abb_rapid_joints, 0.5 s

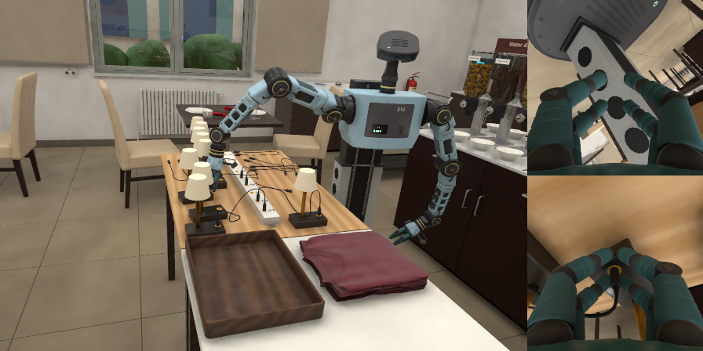R joints -31 122 -77 84 -137 -32 -108, 101 -723 851, 6 -16 -99, 98 -16 9, 4, tips 18 -10 131, 19 10 131, -19 11 131, -19 -11 132. L joints -5 34 -98 34 7 50 -146, -26 223 508, -10 -77 -63, 66 -53 53, 17, tips 19 17 131, 19 -17 131, -19 -16 131, -19 17 131. Torso joints 701. Base. Camera 1550 -752 1465, -92 16 -36, 14 99 7
T_ROB_R: MoveAbsJ [-30.7,122.0,-76.6,84.1,-137.1,-32.0,-107.8], vmax, fine, tool0;
T_ROB_R: g_MoveTo 3.7;
T_ROB_R: Set_thumb [18.4,-9.9,131.1];
T_ROB_R: Set_index [18.6,10.1,131.3];
T_ROB_R: Set_middle [-18.6,11.0,131.5];
T_ROB_R: Set_ring [-18.6,-11.1,131.6];
T_ROB_L: MoveAbsJ [-5.5,33.6,-97.5,33.8,6.9,50.1,-146.0], vmax, fine, tool0;
T_ROB_L: g_MoveTo 17.2;
T_ROB_L: Set_thumb [18.6,16.8,131.2];
T_ROB_L: Set_index [18.6,-16.6,131.1];
T_ROB_L: Set_middle [-18.6,-16.4,131.0];
T_ROB_L: Set_ring [-18.6,16.7,131.1];
Set_torso [700.6];
Set_base [0.0,0.0,0.0];

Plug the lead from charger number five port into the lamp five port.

T_ROB_R: MoveAbsJ [-30.7,121.8,-76.5,84.0,-137.1,-31.9,-107.9], vmax, fine, tool0;
T_ROB_R: g_MoveTo 19.9;
T_ROB_R: Set_thumb [18.4,-21.4,131.1];
T_ROB_R: Set_index [18.6,21.6,131.3];
T_ROB_R: Set_middle [-18.6,-11.0,115.0];
T_ROB_R: Set_ring [-18.6,9.8,116.1];
T_ROB_L: MoveAbsJ [-5.5,33.5,-97.6,33.4,6.9,50.3,-146.0], vmax, fine, tool0;
T_ROB_L: g_MoveTo 17.6;
T_ROB_L: Set_thumb [18.6,16.4,130.7];
T_ROB_L: Set_index [18.6,-17.2,130.6];
T_ROB_L: Set_middle [-18.6,-16.8,131.1];
T_ROB_L: Set_ring [-18.6,16.5,131.1];
Set_base [0.1,0.2,0.0];
